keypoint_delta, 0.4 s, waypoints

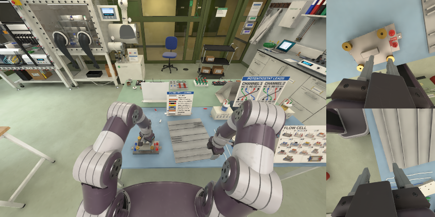R 310 695 313, 0 100 1, -1 -1 100, 64. L -110 739 409, 0 100 0, 87 1 -49, 37. Base. Camera 868, 0 69 72, 100 0 0

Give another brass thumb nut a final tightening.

R500500500 L474501519509499548492500452 B500500500
